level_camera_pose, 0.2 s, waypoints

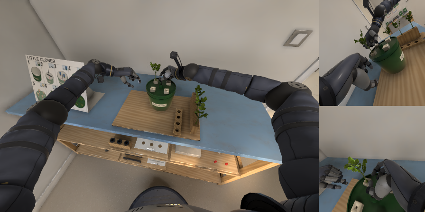R 0 376 566, -76 64 13, 16 0 99, 7, tips 18 30 107, 18 62 108, 6 43 70, -10 41 62, -22 40 56. L -145 415 557, 44 89 11, -87 45 -22, 22, tips 15 -21 124, 15 -73 125, 6 -43 74, -10 -40 66, -21 -39 59. Camera 564, 0 74 67, 100 0 0
R500594392424564513516500599007t500500500i500500500m500500500r500500500l500500500 L464604389544589511413545478022t500500500i500500500m500500500r500500500l500500500

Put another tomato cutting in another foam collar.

R506594393424564506509501600006t500501500i500501500m500500503r500500502l500500502 Li500501499
